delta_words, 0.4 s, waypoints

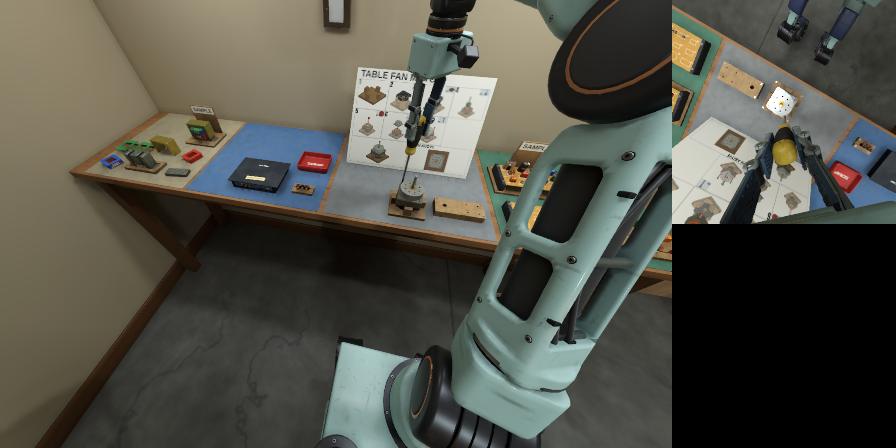R 199 287 531, 2 100 0, -85 2 -53, 31. Base. Camera 522, 0 78 63, 100 0 0

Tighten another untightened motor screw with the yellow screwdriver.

R right 1 down 3 away 1 tipaway 1 cw 51 close 31 B500500500
